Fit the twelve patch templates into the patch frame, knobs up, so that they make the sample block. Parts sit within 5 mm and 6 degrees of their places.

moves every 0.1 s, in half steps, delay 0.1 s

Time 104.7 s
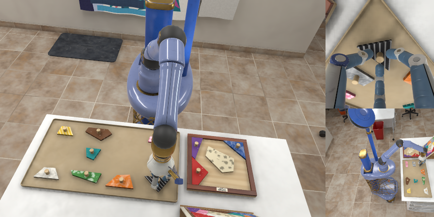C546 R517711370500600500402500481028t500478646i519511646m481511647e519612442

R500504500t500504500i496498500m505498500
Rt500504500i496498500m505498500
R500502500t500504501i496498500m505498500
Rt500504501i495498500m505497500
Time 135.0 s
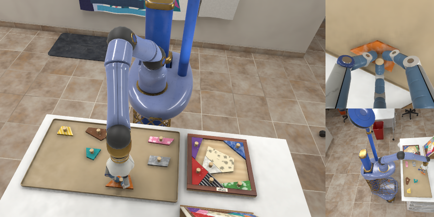C546 R484713368500600500600500502012t500486647i511507647m487508646e477616442

Rt500502499i496497498m503498499
R500498500t500507496i490494494m509495495
R500494500t500513494i485492490m514492491
R500480500t500514493i484491489m515491490
R503466501497500499500t500513494
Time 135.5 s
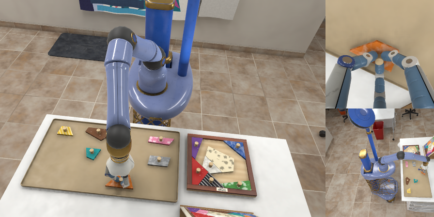C546 R484713368500600500600500502009t500487646i510506646m488507646e477616442

R512458505487504501500t500512494i485491491
R527456508474512503500
R553454517461522499500
R576454522453530494500
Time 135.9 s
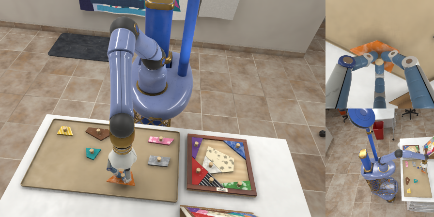C546 R487705369499599490600501498008t500488646i510506646m489506646e480608449

R598462528450538484500
R615474531453544473500
R617484530470544466500
R617492527488542461500
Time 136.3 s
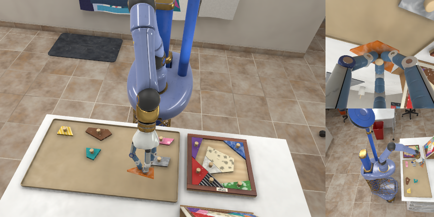C546 R504697373500591459596489475008t500488646i510505646m489506646e494594467

R619498526498542460500
R619500526505540459500
R619500526509540458500
R617500527512540459500
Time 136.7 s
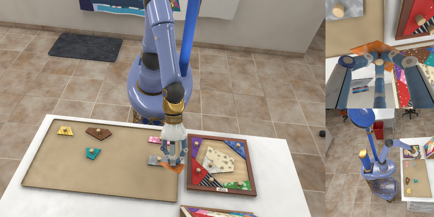C546 R533695379511586450573459445008t500488646i510506646m489506646e505591472

R619500526513540461500
R618500524516540462500
R618502524519540464500
R618506524527542469500
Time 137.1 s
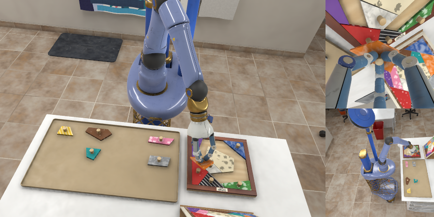C546 R559695386521586454539449423008t500488646i510506646m489506646e513592471

R618512524539544483500
R616518521548544496500
R603522517550540509500
R585524513546534518500
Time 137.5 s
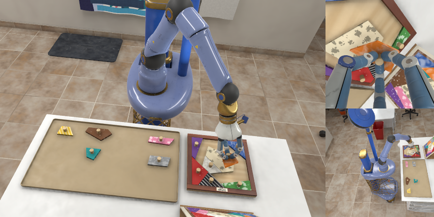C546 R581697391521593468508466406008t500488646i510505646m489506646e527598463

R558524507537524521500
R534522504526514518500
R513526502515506510500
R503530501
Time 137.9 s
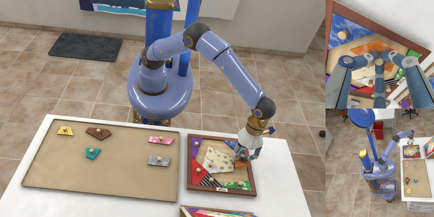C546 R598703395502600498487498401008t500488646i509505646m489506646e542614451

R499518498
hold
R498500501
hold
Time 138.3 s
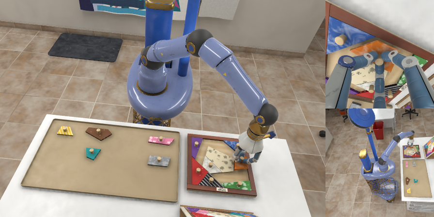C546 R598707395500600500487500401008t500488646i509505646m489506646e544617449

hold
hold
R501502497501498497500
R500504496503498496500
R500508496504498498500
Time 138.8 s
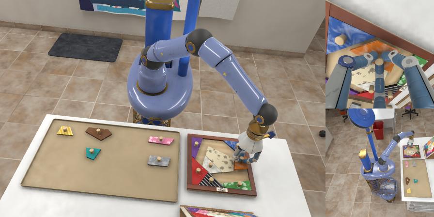C546 R598708395501600500487500401008t500488646i509505646m489506646e544617449

R500508500
R501508502
R501508502
R501508502
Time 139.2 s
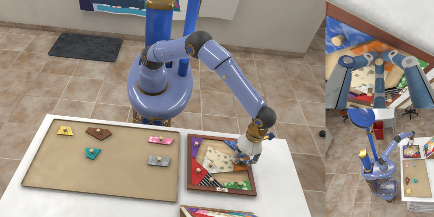C546 R598710394502600502488502401008t500488646i509505646m489506646e544618448

R500506504
R500506504
R499506503
R500504500
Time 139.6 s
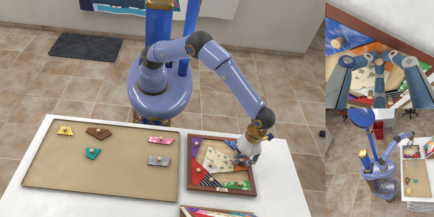C546 R598711395502600502488502401008t500488646i509505646m489506646e544618448

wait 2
R500500500t500506497i493495496m507495496
R500498500t500501500i500500501m501500500
Rt500499500i501500500m499500500
R500496500t500498500i501501500m499501500
R500496500t500498499i502501499m499501499
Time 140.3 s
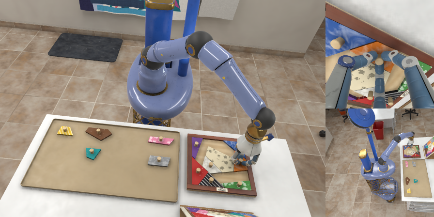C546 R598711395502600502488502401011t500486647i511506647m487507647e544618448

R500492500t500498499i502501499m498501499
R500478500t500492500i509505500m493504500
R497462499499502498500t500490500i510506500m491505500
R486456499491506491500m492505501
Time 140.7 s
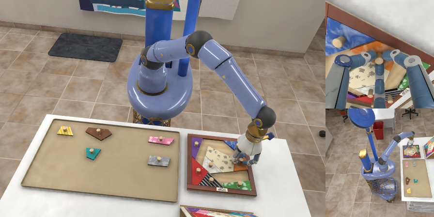C546 R598710395502600502488502401015t500484646i512507646m486508646e544617448

R470458496480510484500t500495500i505503500m496503500
R442462491470518475500m499501501
R417466486465526469500
R395474483462534468500
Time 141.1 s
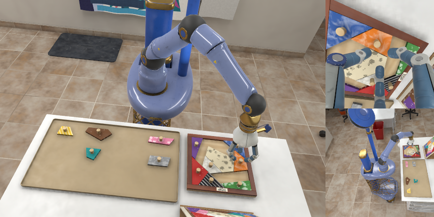C546 R594701394510599491482493402035t500474646i522512646m478513646e534605457

R382482480465540469500
R378490482479542478500
R375496484490544485500
R376500486498544492500
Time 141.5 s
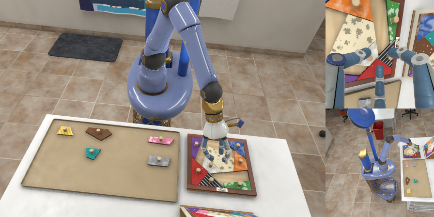C546 R568696388525588459449476417036t500474646i522513646m478513647e519593471

R375500489503542494500
R376500490503542494500
R376500495504542495500
R376500499504542495500
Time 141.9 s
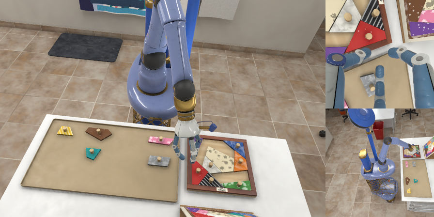C546 R541696385517586452424481438036t500474646i522513646m478513647e512590476

R374502503504544495500
R374502507502544495500
R376500511502544495500
R375500514502542495500
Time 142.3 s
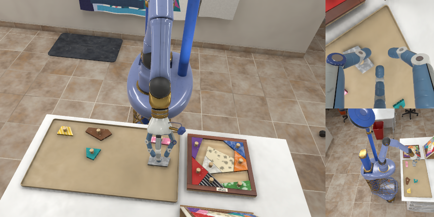C546 R513696385505587450407486466036t500474646i522513646m478513647e507589479

R376500515501542497500
R376502520503544496500
R378504523508544493500
R377510526522544490500
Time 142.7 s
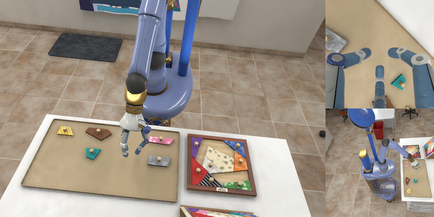C546 R486696388493587452400491497036t500474646i522513646m478513647e503589480

R380520527536542487500
R393534525545538482500
R409544520548532480500
R435540515541524482500
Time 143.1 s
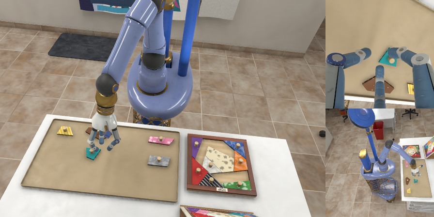C546 R463699394490595472403497523036t500474646i522513646m478513647e499593468

R462530510529516486500
R482516505515506494500
hold
R501500502500500500500
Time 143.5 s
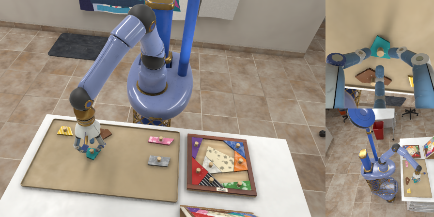C546 R451707397500600499407500538036t500474646i522513646m478513647e493602453

hold
R500502500t500502500i498499500m503498499
R501510497t500504500i496498500m505497499
R501518497m505497500
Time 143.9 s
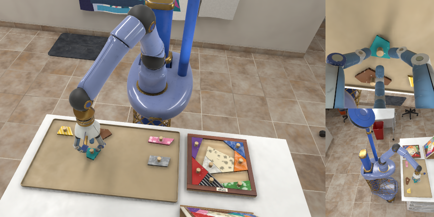C546 R451707397500600499407500538036t500474646i522513646m478513647e493602453

R501522497t500504500i496498500
R499520498t500504500i496498500m504498500
R500514500t500504500i496498500m504497500
R500508500t500504500i496498500m504497500
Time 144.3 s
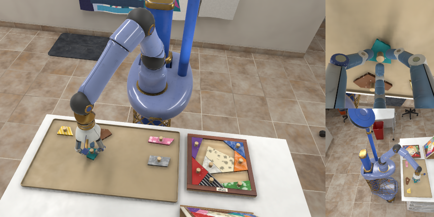C546 R451712397500600500407500538025t500479646i518510646m483510647e492604451

R500504500t500504500i496497500m504497500
R500504500t500504500i496497500m505497500
R500502500t500504501i496497500m505498500
Rt500504501i496498500
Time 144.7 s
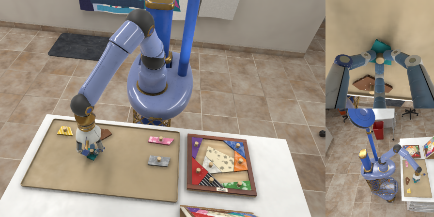C546 R451713397500600500407500538014t500484646i513508647m488507647e492604450

Rt500501499i497498498m503498498
Rt500506496i491495495m510494494
R500496500t500510493i485492490m515491489
R500480500t500512493i484492490m516491489
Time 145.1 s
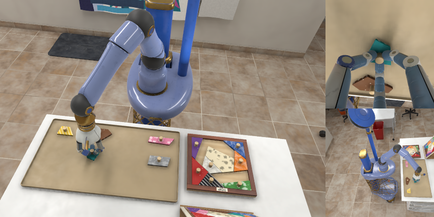C546 R451713397500600499407500538011t500485647i512507647m490506647e492604450

R502462499t500511494i485492491m515492490
R514456497489492506500
R530458493477482513500
R558462484465468519500m514492491
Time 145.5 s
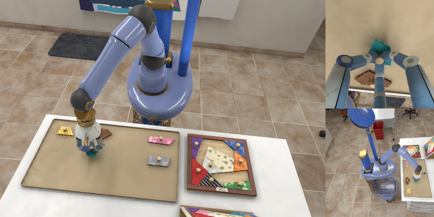C546 R451708396499600498407500537008t500486645i511506646m491505646e494601455

R582468475460456522500
R607476471459444525500
R623484471462434526500
R630492474474432523500
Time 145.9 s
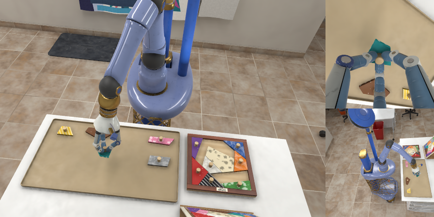C546 R469700391489593466401491506008t500486645i511506646m491505646e501591472

R631496476488432520500
R633498480497432520500
R632498487499432519500
R634500495501432518500
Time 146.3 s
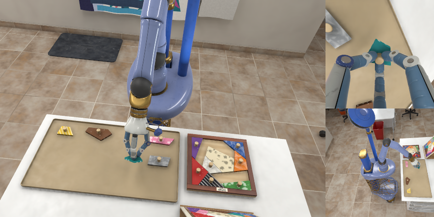C546 R497698386496587451413473459008t500486645i511506646m491505646e505589477

R633500502499432519500
R633500509498432517500
R631498515496434518500
R631498519496434518500
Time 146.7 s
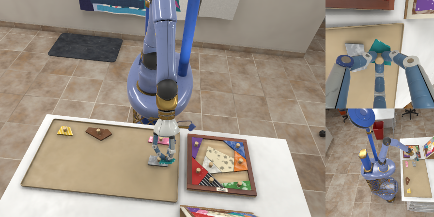C546 R526698386509587451449462423008t500486645i511506646m491505646e509590477

R631500526495434516500
R627502533496432518500
R626502538500432521500
R626506543514432526500
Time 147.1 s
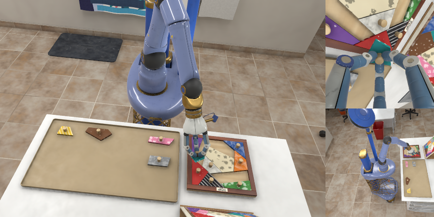C546 R555698392520587455498455411008t500486645i511506646m491505646e514591476

R623510545527434533500e534528441
R604514541533442535500
R583514534536452533500
R556514524533468527500
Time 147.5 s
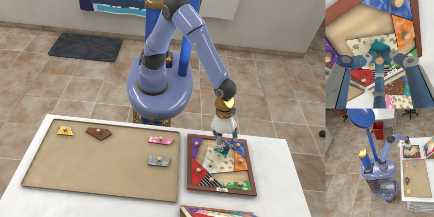C546 R581701403515597480550475417008t500486645i511506646m491505646e523596465

R534518511526480522500i486491491
R515526506514490513500
R504530503505498504500
R498518501
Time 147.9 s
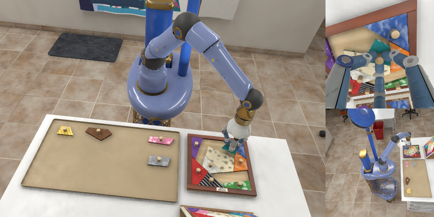C546 R589705407500600500566500425008t500486645i511506646m491505646e532606454

hold
R500500500
hold
R500500500
R498504501501498497500
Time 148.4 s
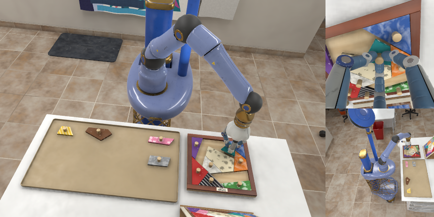C546 R589707407500600500566500425008t500486645i511506646m491505646e532607453

R498508501
R498508501
R500508500t500511494
R500508500
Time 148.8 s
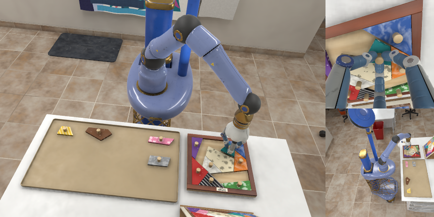C546 R589709408501600500567499426008t500486645i511506646m491505646e532607453

R501510497m513491492
R503508496
R504506495
R504506498
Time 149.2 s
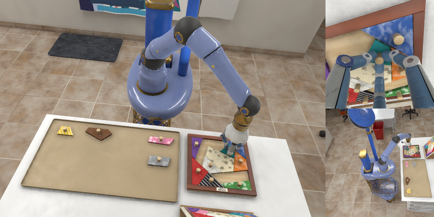C546 R589711407501600500567500426008t500486645i511506646m491505646e533608452

R502506499
hold
hold
Rt500506497i493496496m507496496
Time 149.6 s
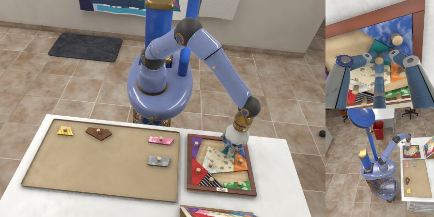C546 R589712407501600500567499426009t500486645i511506645m491504646e533609451

R498498501t500501500i499500500m501500500
Rt500499500i501500500m499500500
R500498500t500498500i501501500m499501500
R500496500t500498499i502501499m498501499
R500492500t500498500m498501500
R500478500t500491500i508505500m490506500
R497462499499502498500t500490501i509505501m489507501
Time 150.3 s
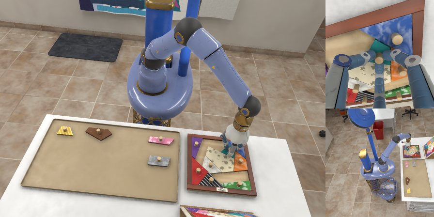C546 R589711407501600500567499426014t500483645i513507645m488506646e533608451

R486456496490506490500i508505501
R473458492480512481500t500498501
R452462483472524474500
R431468474467536468500
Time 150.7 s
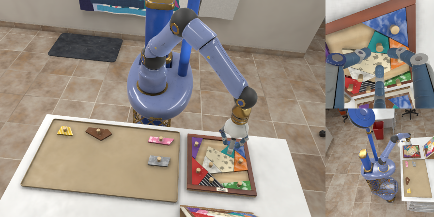C546 R587702405509599493563489423035t500473646i522512646m478512647e527602458

R410474469466546466500
R396482468470552466500
R392490470481554474500
R389496472494556481500
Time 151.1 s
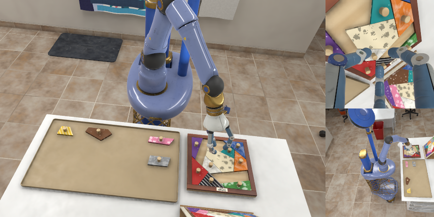C546 R569697398525590464528457414036t500474647i523513646m477513647e515591474

R389500476504556486500
R387502482513556491500
R387506489529556498500
R389514493542554502500
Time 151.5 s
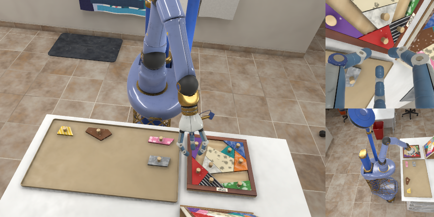C546 R545696392518588456486458410036t500474647i523513646m477513647e510589479

R401528495551550506500
R417538498552542508500
R441538500545530507500
R463530500532518505500
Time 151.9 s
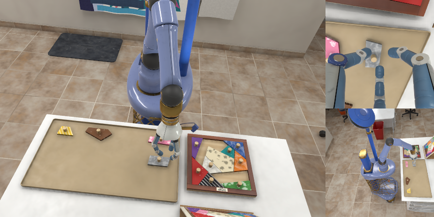C546 R523702392503599485453488413036t500474647i523513646m477513647e509593467

R484516500518508504500
hold
hold
R499514503498500501500t500503500i498499500m503498500
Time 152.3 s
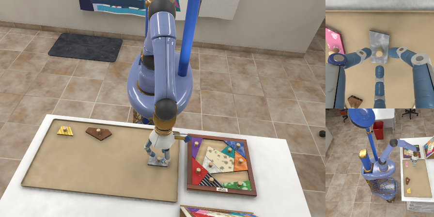C546 R518706392500600500446500416036t500474647i523513646m477513647e509597459

R498528501t500506500i496498500m505497500
R498528501
R498522501t500506500i496498500m505497500
R499514503t500506500i496498500m505497500
